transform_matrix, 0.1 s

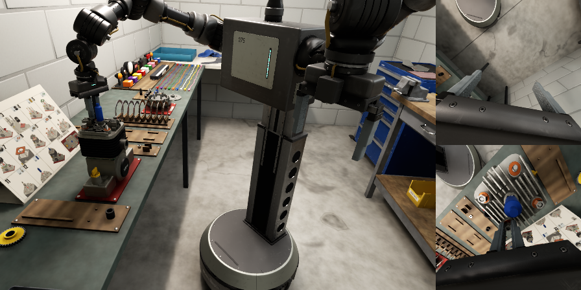R 638 -231 1066, 0 0 -100, 93 36 0, 12. L 439 486 1226, 0 0 -100, 0 100 0, 110. Base. Camera 866 689 1442, -57 -66 -49, -77 63 5
right matrix: -0.359 0.933 0.000 0.638 0.933 0.359 0.000 -0.231 0.000 0.000 -1.000 1.066; gripper: 0.012
left matrix: -1.000 0.000 0.000 0.439 0.000 1.000 0.000 0.486 0.000 0.000 -1.000 1.226; gripper: 0.110
base: 0.000 0.000 0.000

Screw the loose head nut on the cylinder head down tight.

right matrix: -0.344 0.939 -0.001 0.638 0.939 0.344 0.001 -0.231 0.001 -0.001 -1.000 1.066; gripper: 0.000
left matrix: -1.000 0.000 0.000 0.439 0.000 1.000 0.000 0.485 0.000 0.000 -1.000 1.226
